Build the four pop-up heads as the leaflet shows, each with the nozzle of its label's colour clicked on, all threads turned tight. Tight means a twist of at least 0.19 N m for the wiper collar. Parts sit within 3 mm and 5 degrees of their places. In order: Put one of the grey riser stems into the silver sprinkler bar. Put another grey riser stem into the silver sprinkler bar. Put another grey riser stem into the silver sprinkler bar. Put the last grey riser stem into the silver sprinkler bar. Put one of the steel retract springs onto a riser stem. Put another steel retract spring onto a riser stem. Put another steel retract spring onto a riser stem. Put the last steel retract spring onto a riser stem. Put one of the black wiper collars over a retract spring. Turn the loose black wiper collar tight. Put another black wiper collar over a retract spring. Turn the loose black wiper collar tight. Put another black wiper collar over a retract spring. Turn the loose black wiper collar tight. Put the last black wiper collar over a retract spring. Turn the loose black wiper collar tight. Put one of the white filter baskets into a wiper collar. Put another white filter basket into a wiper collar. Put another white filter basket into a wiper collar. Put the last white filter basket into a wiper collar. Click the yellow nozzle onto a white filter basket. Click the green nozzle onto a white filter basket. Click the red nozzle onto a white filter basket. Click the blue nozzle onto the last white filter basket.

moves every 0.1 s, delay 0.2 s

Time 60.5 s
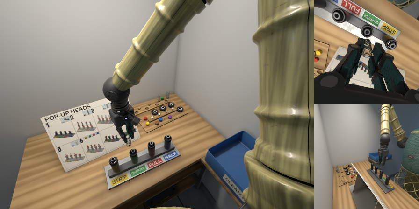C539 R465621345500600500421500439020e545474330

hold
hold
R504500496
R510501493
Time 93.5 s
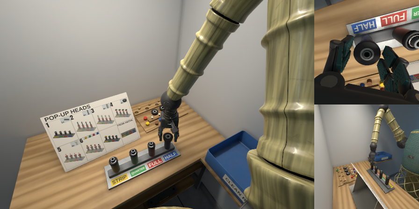C539 R513645363500600500400500497062e559480336

R499501499500447500500e541523512
R500501499500455500500
R500500500500465500478
R499499500500481500500
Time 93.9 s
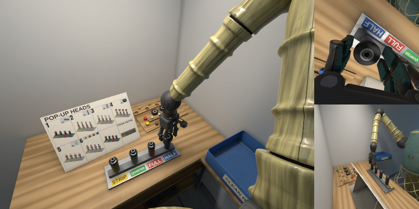C539 R512645363500600500428500431062e577489342

R499499499500494500500
R500500500
R500500500500504500500
R500500500500524500500e487492497
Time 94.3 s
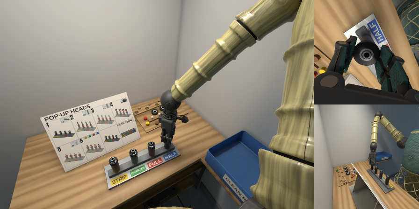C539 R513645363500600500463500407050e584492343

R500500500500545500500
R500500500500554500500e463478490
R500500500500556500500
R500500501500557500500
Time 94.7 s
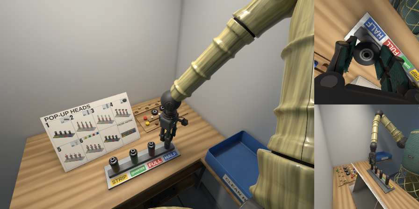C539 R512645363500600500434500425050e577489342

R500500501500557500500e457483487
R500499501500556500500
R501499501500556500500
R501499501500556499500
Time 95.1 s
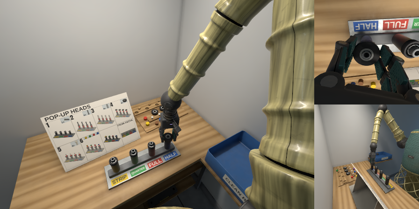C539 R513645363500600500400500499050e559480337

R501499501500556499500e464492489
R501499501500556499500
R501499501500557499500
R501499501500557499500e470497490
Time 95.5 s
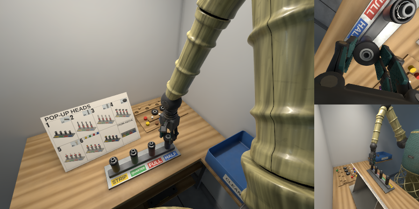C539 R513645363499600500432500573050e543476332

R501499501500556499500
R501499501500556499500
R501499501500556499500
R501499501500556499500e474500491
